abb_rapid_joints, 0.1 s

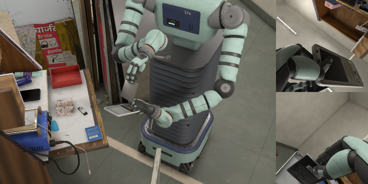R joints 58 7 -37 112 16 -123 92, 561 -4 271, 59 -6 -81, 80 -11 59, 0, tips 12 32 104, 17 44 105, 3 44 105. L joints 48 21 -61 65 26 74 -122, 586 9 157, 80 0 61, 24 92 -32, 0, tips 37 -50 93, 17 -33 101, 4 -25 95. Torso joints 191. Camera 1336 476 1034, -64 -38 -67, -50 87 -1
T_ROB_R: MoveAbsJ [58.3,7.4,-37.4,111.5,16.2,-122.6,91.6], vmax, fine, tool0;
T_ROB_R: g_MoveTo 0.0;
T_ROB_R: Set_thumb [12.2,32.3,104.5];
T_ROB_R: Set_index [16.9,43.8,105.0];
T_ROB_R: Set_middle [2.9,43.7,105.5];
T_ROB_L: MoveAbsJ [48.1,21.3,-61.2,64.7,26.4,73.8,-121.6], vmax, fine, tool0;
T_ROB_L: g_MoveTo 0.0;
T_ROB_L: Set_thumb [36.6,-49.9,93.4];
T_ROB_L: Set_index [16.5,-32.6,101.0];
T_ROB_L: Set_middle [4.4,-25.4,94.9];
Set_torso [191.1];

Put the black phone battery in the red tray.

T_ROB_R: MoveAbsJ [53.8,7.9,-31.2,117.5,20.8,-128.0,90.6], vmax, fine, tool0;
T_ROB_R: Set_thumb [14.6,52.2,96.4];
T_ROB_R: Set_index [17.1,32.0,99.9];
T_ROB_R: Set_middle [4.0,36.0,101.5];
T_ROB_L: MoveAbsJ [48.1,21.3,-61.2,64.8,26.4,73.7,-121.6], vmax, fine, tool0;
T_ROB_L: Set_thumb [23.0,-76.1,70.8];
T_ROB_L: Set_index [13.6,-8.3,80.3];
T_ROB_L: Set_middle [4.4,-25.2,94.8];
